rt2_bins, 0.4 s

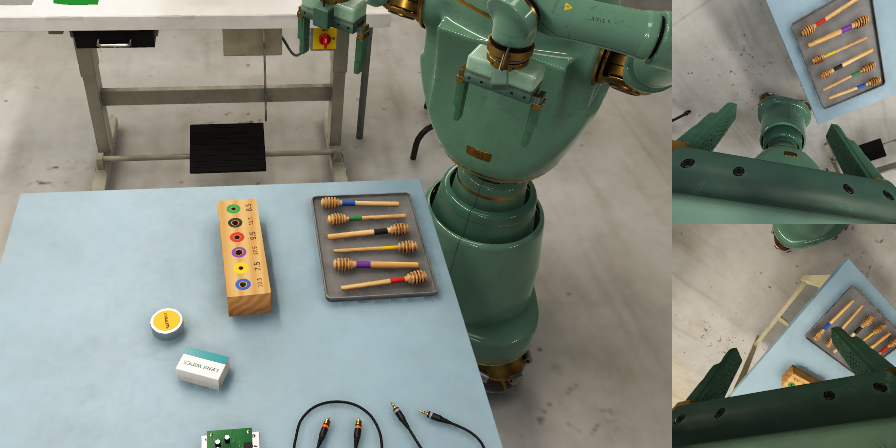R 406 -247 1078, 0 0 -100, 0 100 0, 110. L 465 100 1103, 0 0 -100, 0 -100 0, 110. Camera 1465 385 1801, -64 -36 -68, -53 85 5

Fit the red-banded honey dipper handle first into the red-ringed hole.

0 138 141 123 128 125 123 9 128 139 125 128 128 128 0
